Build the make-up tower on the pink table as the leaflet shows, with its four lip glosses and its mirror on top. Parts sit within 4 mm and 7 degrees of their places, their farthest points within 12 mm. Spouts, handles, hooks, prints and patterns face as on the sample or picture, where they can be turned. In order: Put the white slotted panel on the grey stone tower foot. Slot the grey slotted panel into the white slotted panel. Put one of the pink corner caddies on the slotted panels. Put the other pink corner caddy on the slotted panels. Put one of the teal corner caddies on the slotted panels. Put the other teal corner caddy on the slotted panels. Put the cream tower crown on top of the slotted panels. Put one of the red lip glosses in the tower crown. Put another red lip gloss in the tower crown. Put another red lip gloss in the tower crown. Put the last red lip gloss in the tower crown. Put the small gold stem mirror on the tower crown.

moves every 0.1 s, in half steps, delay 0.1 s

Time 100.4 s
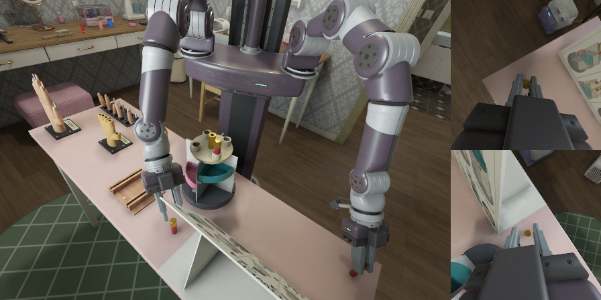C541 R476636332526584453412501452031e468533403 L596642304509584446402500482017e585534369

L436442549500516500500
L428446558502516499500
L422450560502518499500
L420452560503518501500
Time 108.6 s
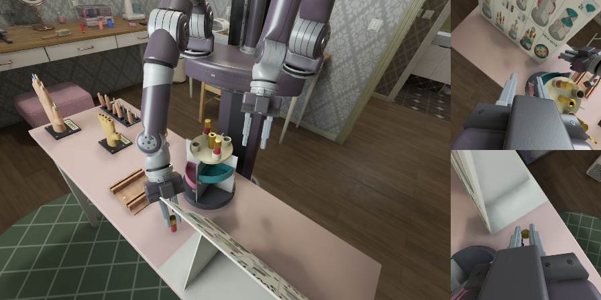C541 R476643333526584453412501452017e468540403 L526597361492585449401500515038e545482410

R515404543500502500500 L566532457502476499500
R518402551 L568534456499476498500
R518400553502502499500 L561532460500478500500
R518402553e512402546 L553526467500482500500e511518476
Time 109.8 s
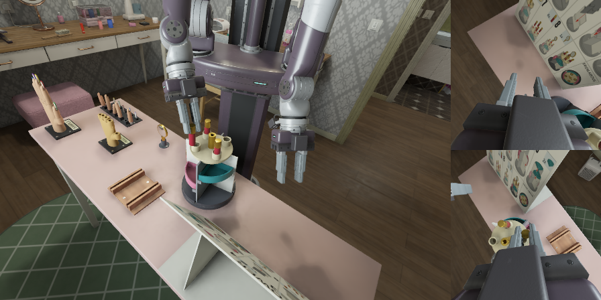C541 R486590367523584451410500457017e476489440 L549609344506586450401500487038e553494393

R507512517
R504510505
R501506504
hold
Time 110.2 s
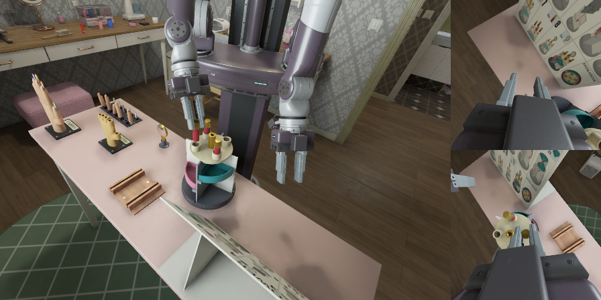C541 R488592371523585452410501457017e477488442 L549609344507587450401500487038e552493392

hold
hold
R500506500
R499514498
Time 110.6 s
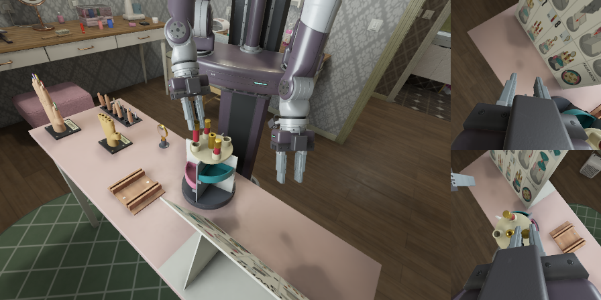C541 R488593371523585452410500457017e477489442 L549609344507586450401500487038e552493393

R500514500497500499500e498508488 Le501500502
R499510503
R499508502
R501510502
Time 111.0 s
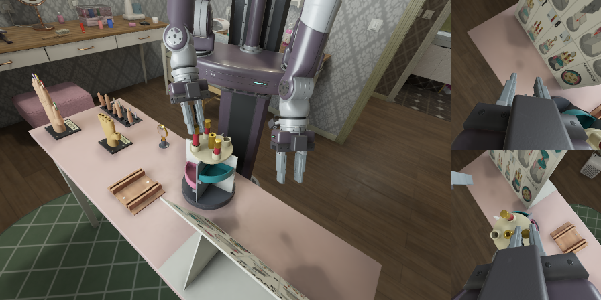C541 R488596371524584451410501457017e477490439 L549609344507587450401500487038e552493393

R501512504
R501518504e501510489 Le501500502
R501516502
R501516502
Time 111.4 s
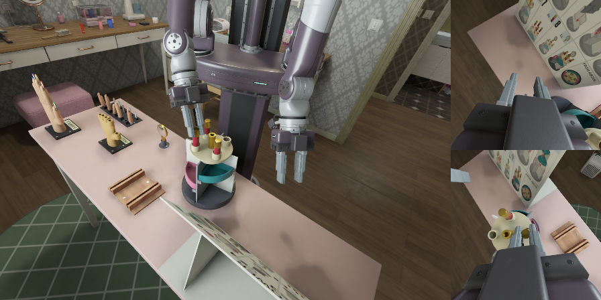C541 R488599371524584451410501457017e476493438 L549609344507587450401500487038e553493393

R501510502
hold
R501502504
hold
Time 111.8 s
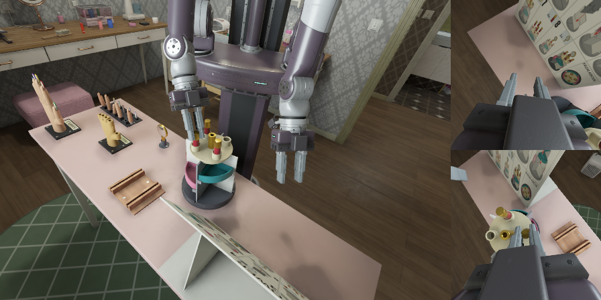C541 R488601371524584451410500457017e476494438 L549609345507586450401500487038e553494393

R501502504502500501514
hold
R501500502500500500500
hold
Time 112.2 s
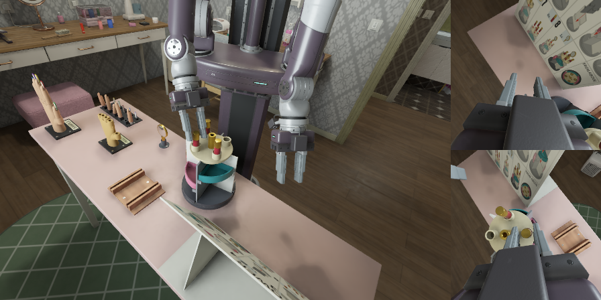C541 R488601371523584452410500457031e477494437 L549609344507587450401500487038e553494393

hold
hold
R501476502 L479496494500504500500
R497454503500502500500 L455492484500510500500
